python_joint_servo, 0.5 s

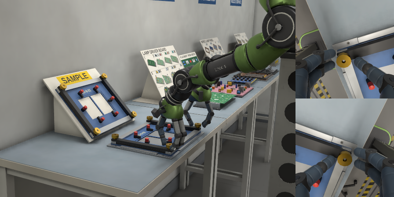R joints -33 -33 101 -9 -29 -166, 255 -119 41, 0 0 -100, -90 -44 0, 32, tips 0 -25 146, 12 24 147, -12 23 146. L joints -18 -35 102 8 -27 169, 254 159 41, 0 0 -100, 92 -39 0, 32, tips 0 25 145, 12 -24 147, -12 -24 147. Torso joints 825. Base. Camera -228 1308 468, 43 -88 -22, -89 -45 3
right.servo_j([-0.573, -0.574, 1.766, -0.164, -0.501, -2.905])
right.gripper.move(0.032)
right.move_thumb(0.000, -0.025, 0.146)
right.move_index(0.012, 0.024, 0.147)
right.move_middle(-0.012, 0.023, 0.146)
left.servo_j([-0.306, -0.616, 1.780, 0.132, -0.468, 2.948])
left.gripper.move(0.032)
left.move_thumb(0.000, 0.025, 0.145)
left.move_index(0.012, -0.024, 0.147)
left.move_middle(-0.012, -0.024, 0.147)
torso.move(0.825)
base.move(0.000, 0.000, 0.000)

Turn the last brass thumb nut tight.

right.servo_j([-0.621, -0.568, 1.764, -0.339, -0.549, -2.632])
right.gripper.move(0.015)
right.move_thumb(0.000, -0.016, 0.146)
right.move_index(0.012, 0.015, 0.147)
right.move_middle(-0.012, 0.016, 0.146)
left.servo_j([-0.232, -0.613, 1.779, 0.364, -0.518, 2.606])
left.gripper.move(0.003)
left.move_thumb(0.000, 0.016, 0.145)
left.move_index(0.012, -0.015, 0.147)
left.move_middle(-0.012, -0.013, 0.147)
